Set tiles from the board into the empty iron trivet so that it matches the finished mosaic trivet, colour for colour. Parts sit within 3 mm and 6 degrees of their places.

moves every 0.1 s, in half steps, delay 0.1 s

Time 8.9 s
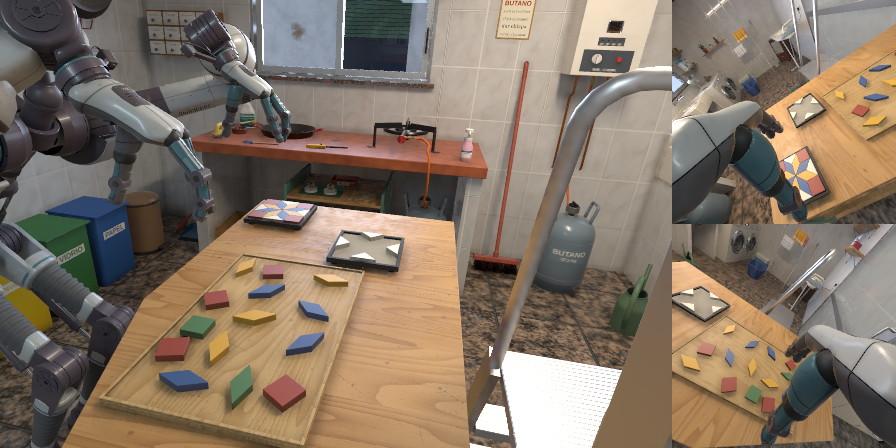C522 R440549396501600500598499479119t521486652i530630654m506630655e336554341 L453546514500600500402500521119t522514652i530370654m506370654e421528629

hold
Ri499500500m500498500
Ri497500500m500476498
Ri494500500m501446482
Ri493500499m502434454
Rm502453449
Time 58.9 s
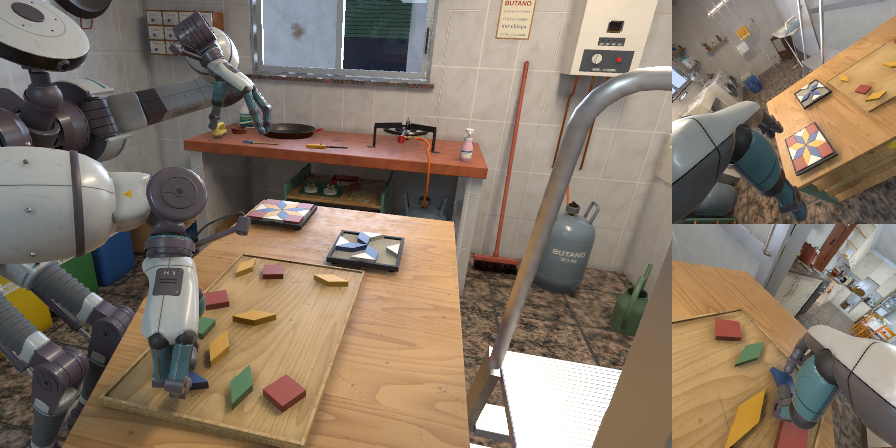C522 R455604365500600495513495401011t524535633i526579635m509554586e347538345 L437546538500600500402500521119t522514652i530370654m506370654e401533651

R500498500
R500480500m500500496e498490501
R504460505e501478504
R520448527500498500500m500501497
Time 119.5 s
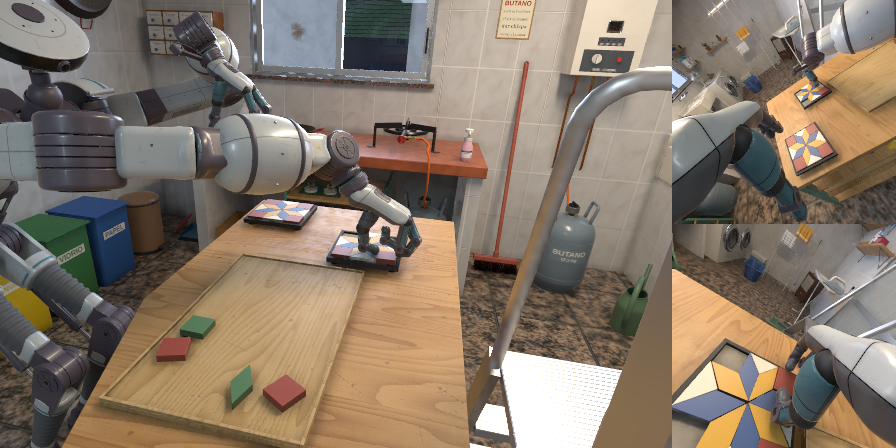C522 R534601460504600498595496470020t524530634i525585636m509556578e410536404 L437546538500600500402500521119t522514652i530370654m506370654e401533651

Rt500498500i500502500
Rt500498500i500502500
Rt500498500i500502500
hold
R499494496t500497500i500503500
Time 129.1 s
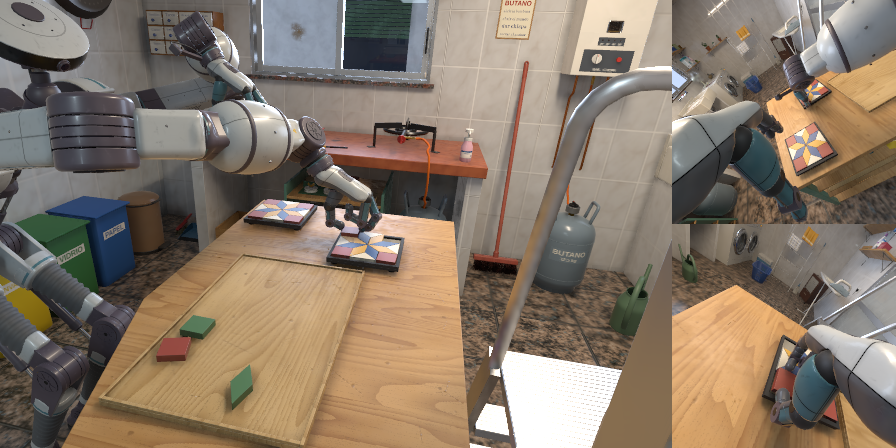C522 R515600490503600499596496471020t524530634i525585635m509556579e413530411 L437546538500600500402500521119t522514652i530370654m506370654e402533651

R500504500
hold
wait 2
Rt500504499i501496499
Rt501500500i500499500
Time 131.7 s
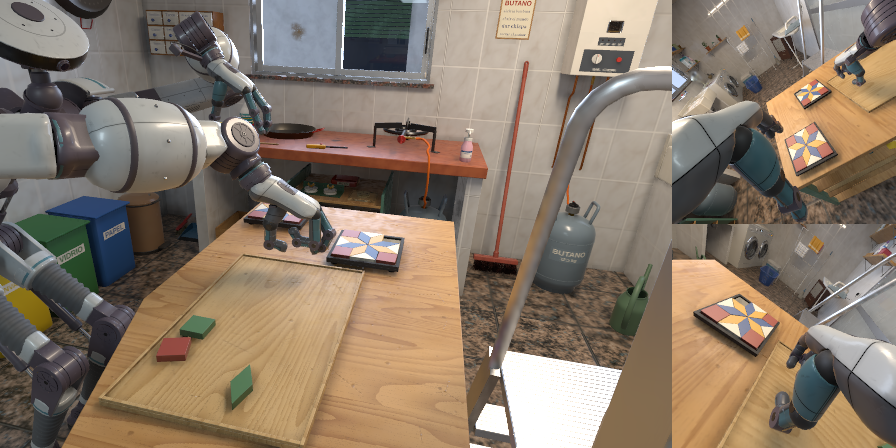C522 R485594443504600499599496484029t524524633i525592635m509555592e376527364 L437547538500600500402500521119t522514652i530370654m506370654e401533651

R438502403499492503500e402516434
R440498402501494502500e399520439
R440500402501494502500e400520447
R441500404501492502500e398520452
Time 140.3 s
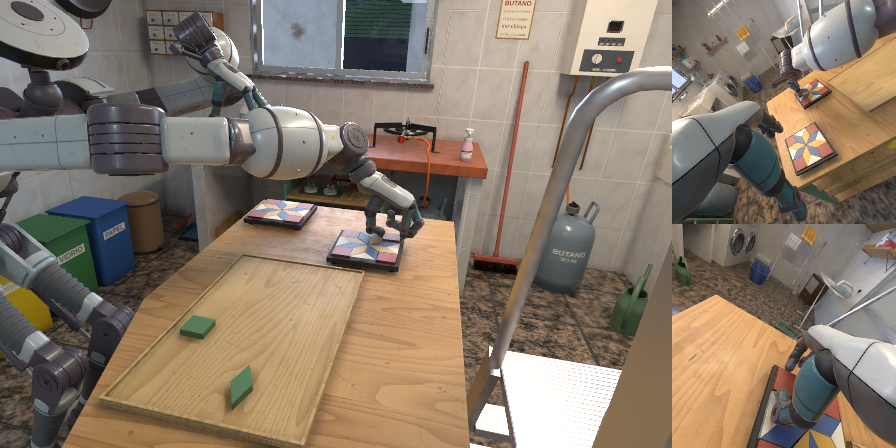C522 R540601485504600500596497471020t524530634i525585636m509555579e418535425 L437546538500600500402500521119t522514652i530370654m506370654e401533651

hold
Rt500507497i501493497m500501499
Rt500502499i500498499m500500499
Rt500499500i500501500m500499500
Rm500499501
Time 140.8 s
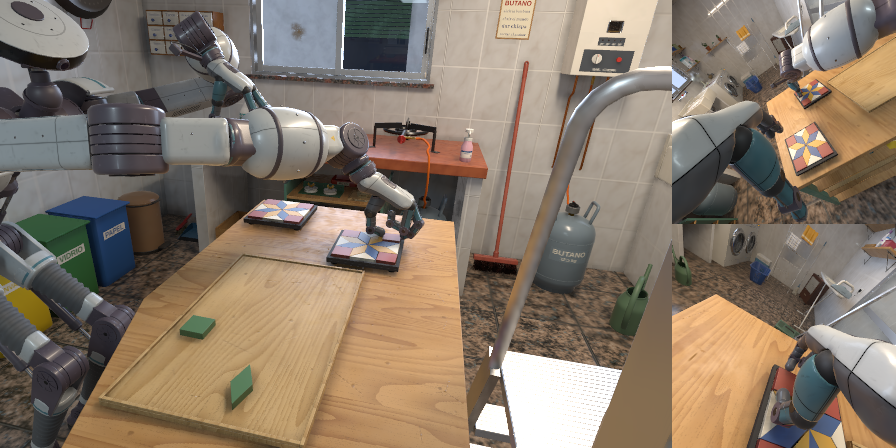C522 R540601485503600500596497471020t524530634i525585636m509556579e418536425 L437546538500600500402500521119t522514652i530370654m506370654e401533651

Rt500498500i500501500
Rt500498500i500502500
Rt500497500i500503500
Rt500498500m500500501
R499498498
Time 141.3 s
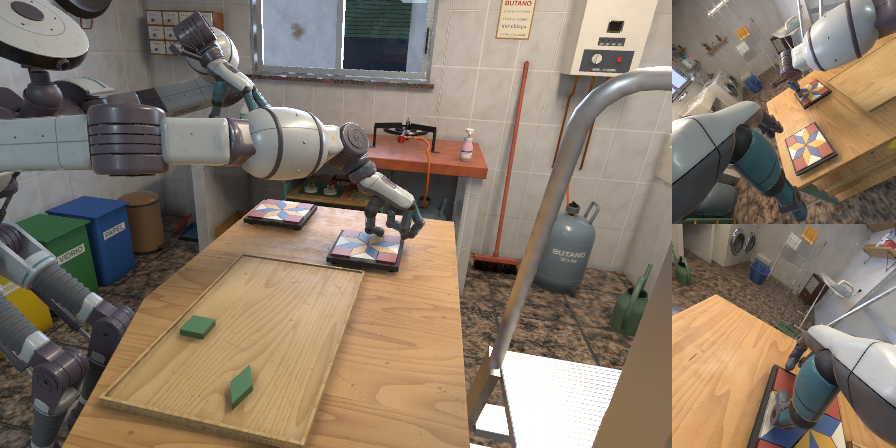C522 R540601485504600500596497471024t524527634i525587636m509555580e418536425 L437546538500600500402500521119t522514652i530370654m506370654e401533651

R499486498t500496501i499505500m500500504
R499472498t500497500m500500507
R495454497i499503499m500499509
R489444491t500500499m500500507
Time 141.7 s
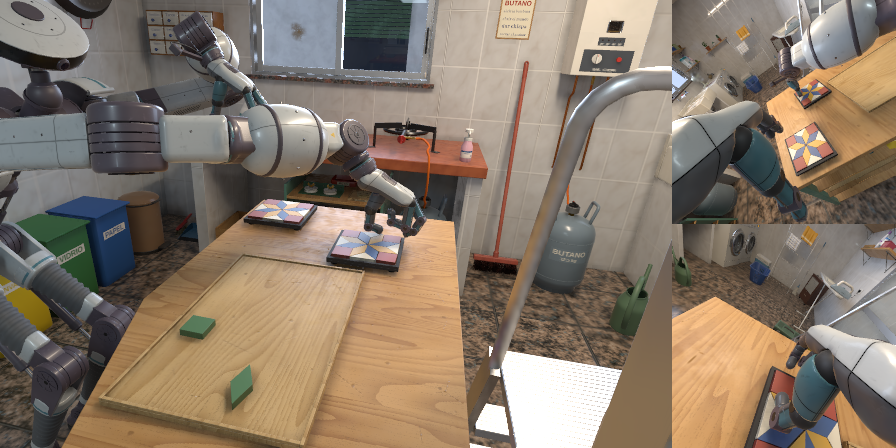C522 R540598484504600500596497471030t524523634i525592636m509555584e418534424 L437546538500600500402500521119t522514652i530370654m506370654e401533651

R480436484m500500505e488460477
R471432476e480454465
R460434469m500500502e475458451
R454442463e471460444
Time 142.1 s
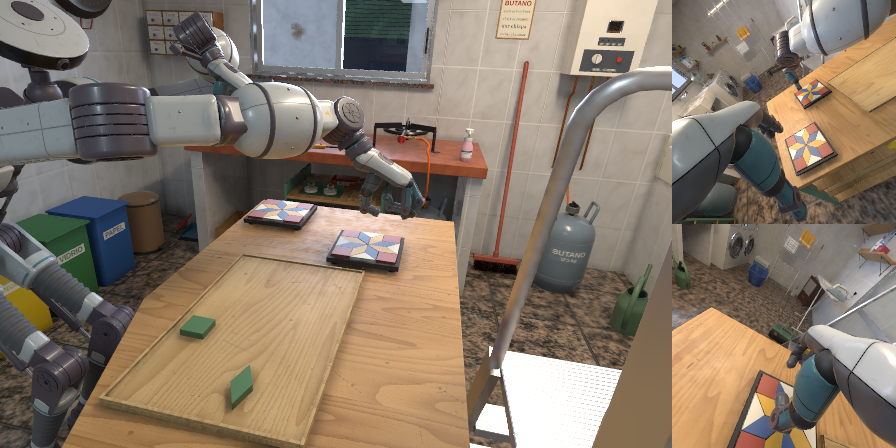C522 R536587482504600500596496471030t524523633i524593635m509554591e415527419 L437546538500600500402500521119t522514652i530370654m506370654e401533651

R451448459
R446456459
R449466460
R454474463
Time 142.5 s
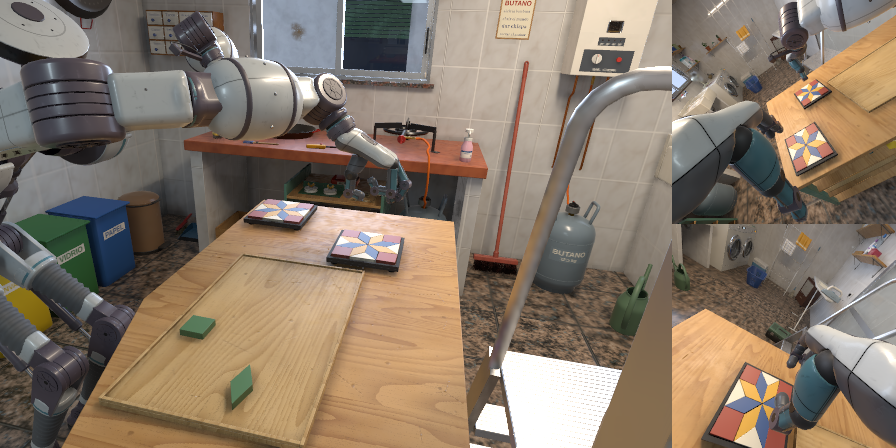C522 R525574473505600500596496471030t524523633i524593635m509554593e408519406 L437546538500600500402500521119t522514652i530370654m506370654e401533651

R463482470
R472488478
R485494488
hold
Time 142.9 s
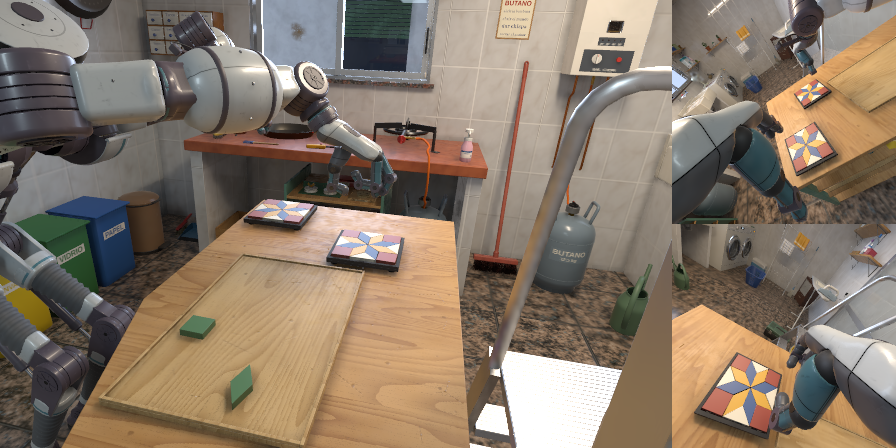C522 R516570467504600500596496471030t524523633i524593635m509554593e402517397 L437546538500600500402500521119t522514652i530370654m506370654e401533651

hold
hold
hold
hold
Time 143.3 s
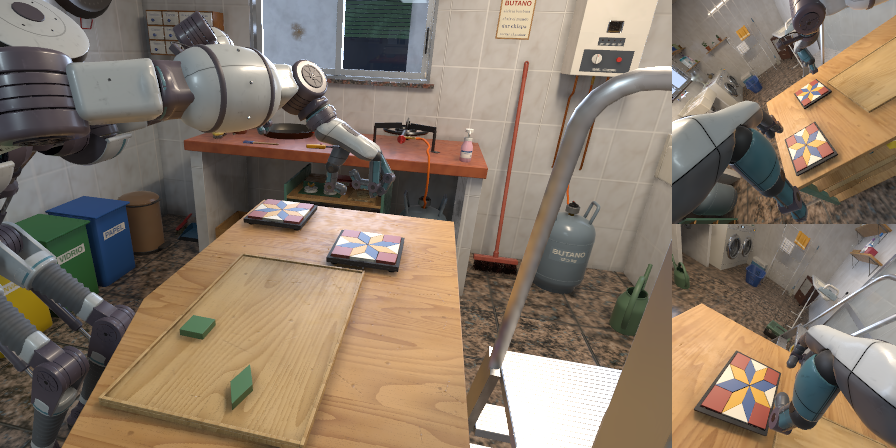C522 R516569467504600500596496471030t524523633i524593635m509554593e402516396 L437546538500600500402500521119t522514652i530370654m506370654e402533651

hold
hold
hold
hold
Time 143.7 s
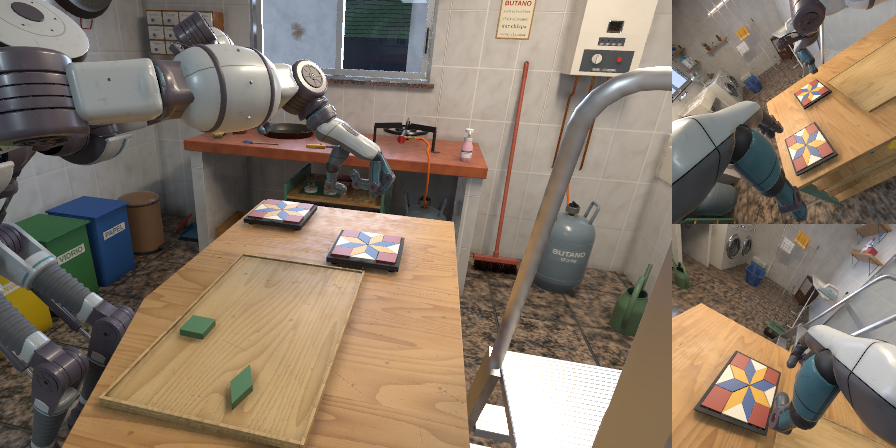C522 R516569467504600500596497471030t524523633i524593635m509554593e402516396 L437546538500600500402500521119t522514652i530370654m506370654e402533651

hold
hold
hold
hold
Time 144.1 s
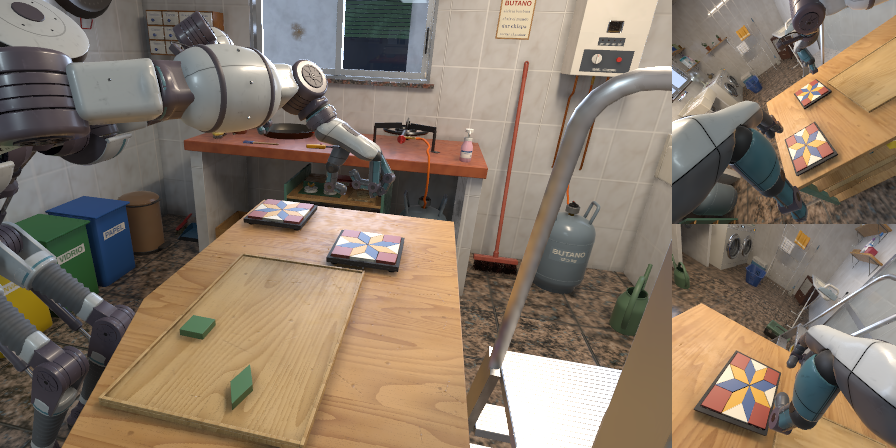C522 R516569467504600500596497471030t524523633i524593635m509554593e402516396 L437546538500600500402500521119t522514652i530370654m506370654e402533651

done
